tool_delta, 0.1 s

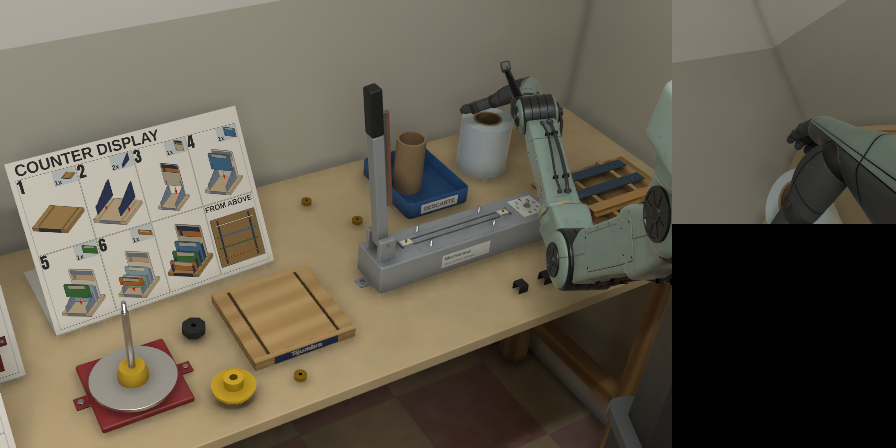R 370 934 1706, -54 51 66, 77 0 64, 115, tips 20 -22 142, 28 135 144, 5 135 145, -16 136 140. Camera 1101, 2 60 80, 100 -4 0

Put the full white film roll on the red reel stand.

R492499503t500501500i500500501m500500501r500500500
